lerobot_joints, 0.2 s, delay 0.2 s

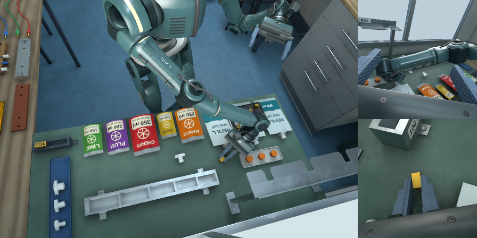R joints 69 -7 -98 35 -129 100 134, 559 -135 23, 4 -69 -73, -100 -6 -1, 13. L joints 9 30 11 135 -86 66 -26, 389 138 341, 42 -90 -7, -90 -43 2, 110. Torso joints 435. Base. Camera 572 -488 879, -28 33 -90, 65 76 8
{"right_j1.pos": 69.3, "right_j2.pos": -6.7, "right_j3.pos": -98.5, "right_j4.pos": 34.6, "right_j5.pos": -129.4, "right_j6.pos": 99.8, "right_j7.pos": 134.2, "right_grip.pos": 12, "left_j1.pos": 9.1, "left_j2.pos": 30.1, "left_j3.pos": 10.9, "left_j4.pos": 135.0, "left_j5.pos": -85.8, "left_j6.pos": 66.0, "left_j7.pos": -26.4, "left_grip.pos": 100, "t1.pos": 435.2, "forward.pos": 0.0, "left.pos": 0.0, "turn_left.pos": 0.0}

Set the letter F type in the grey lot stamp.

{"right_j1.pos": 73.5, "right_j2.pos": 8.8, "right_j3.pos": -89.9, "right_j4.pos": 56.6, "right_j5.pos": -122.4, "right_j6.pos": 104.3, "right_j7.pos": 141.1, "right_grip.pos": 0, "left_j1.pos": 9.2, "left_j2.pos": 30.2, "left_j3.pos": 10.9, "left_j4.pos": 135.0, "left_j5.pos": -85.8, "left_j6.pos": 66.0, "left_j7.pos": -26.3, "left_grip.pos": 100, "t1.pos": 435.2, "forward.pos": 0.0, "left.pos": 0.1, "turn_left.pos": 0.0}
